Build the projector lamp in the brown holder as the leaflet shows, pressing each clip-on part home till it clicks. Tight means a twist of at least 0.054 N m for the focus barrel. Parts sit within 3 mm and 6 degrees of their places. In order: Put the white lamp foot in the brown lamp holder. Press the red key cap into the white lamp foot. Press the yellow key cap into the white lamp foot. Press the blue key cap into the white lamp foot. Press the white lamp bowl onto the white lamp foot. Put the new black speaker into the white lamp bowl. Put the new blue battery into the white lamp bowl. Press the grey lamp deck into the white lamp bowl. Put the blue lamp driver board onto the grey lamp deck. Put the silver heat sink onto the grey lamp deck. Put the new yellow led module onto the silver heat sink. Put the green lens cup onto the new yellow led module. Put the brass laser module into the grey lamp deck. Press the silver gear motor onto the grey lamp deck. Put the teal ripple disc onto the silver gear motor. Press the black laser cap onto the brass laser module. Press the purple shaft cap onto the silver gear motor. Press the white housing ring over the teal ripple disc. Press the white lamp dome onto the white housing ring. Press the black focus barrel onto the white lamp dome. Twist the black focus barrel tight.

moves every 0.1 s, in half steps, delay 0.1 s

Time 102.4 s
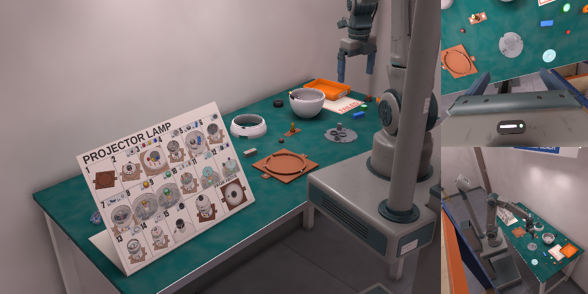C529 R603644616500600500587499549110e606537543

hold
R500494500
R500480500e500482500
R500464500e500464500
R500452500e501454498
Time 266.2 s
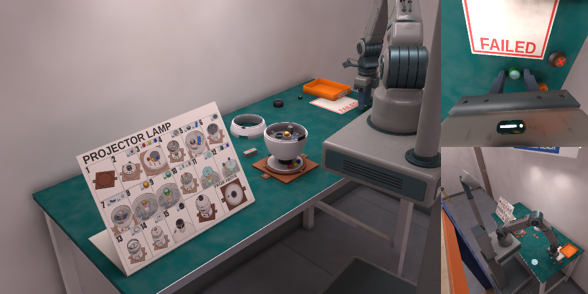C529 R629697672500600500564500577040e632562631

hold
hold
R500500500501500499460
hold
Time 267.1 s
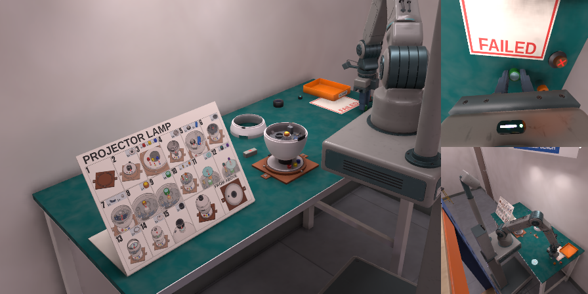C529 R629697672501600500564499577024e631562631

R493468493
R478454476
R461452454499498501500
R442450433
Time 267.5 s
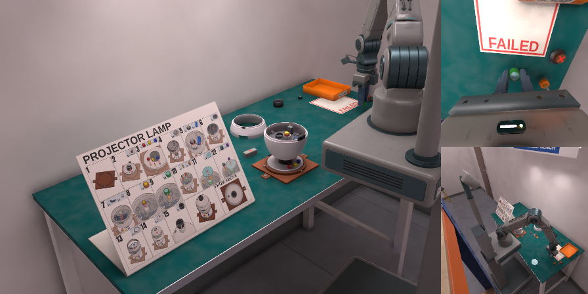C529 R625689668501600500563499577024e629554625

R428450416
R419450408
R416454405
R416458405500498500500
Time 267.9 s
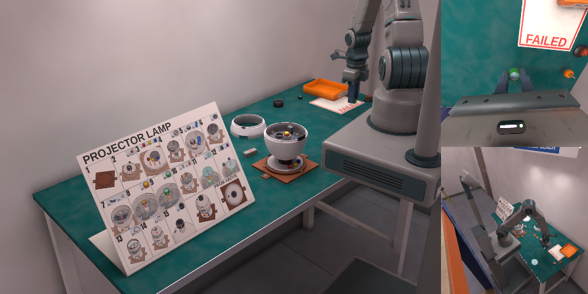C529 R607678647500600501563499578024e617541613

R417460405
R415462404
R415464404
R411468408
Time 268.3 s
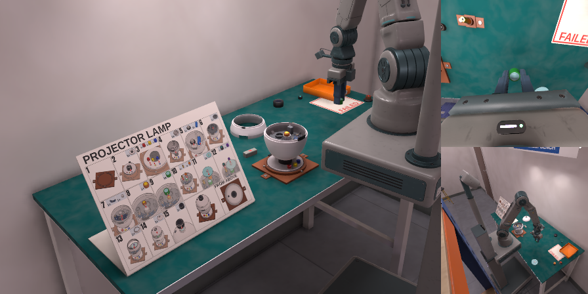C529 R591671629501600501562499578024e605531598

R404470412497498500500
R398470418
R396470421499498501500
R400472417
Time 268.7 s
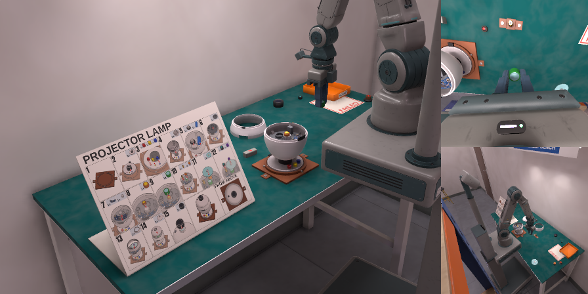C529 R568664609501600501561499579024e596527584

R407472410
R415476401
R425478394500498500500
R436484394
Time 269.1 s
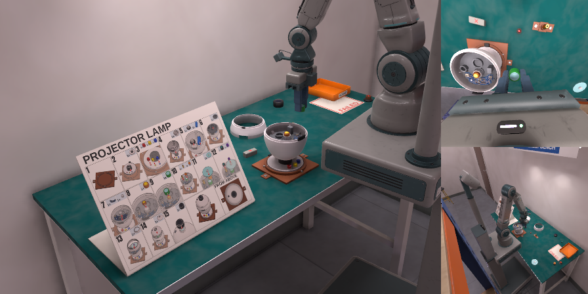C529 R553660591501600501561499579024e591524572

R446492400
R459506424
R471520450
R483526475
